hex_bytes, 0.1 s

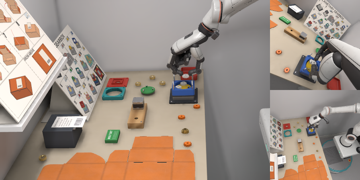R 137 773 1656, -2 100 0, -98 -2 18, 8, tips 25 45 155, 25 86 157, 9 63 91, -15 60 82, -31 59 74. Base. Camera 1677, -4 44 90, 100 9 0

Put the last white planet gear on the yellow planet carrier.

7E87E88847FA8007CCFFF800800800800800800800800800800800800800800800800800800
